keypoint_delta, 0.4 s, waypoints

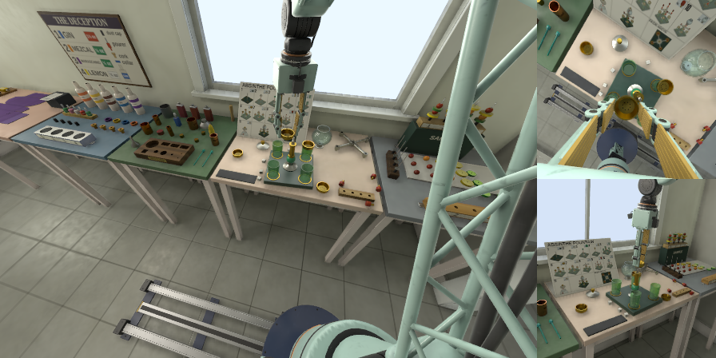R 77 406 622, -2 100 1, 98 1 20, 57. Base. Camera 660, 0 75 66, 100 0 0

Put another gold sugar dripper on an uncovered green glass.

R571541454507500508499498485 B500500500
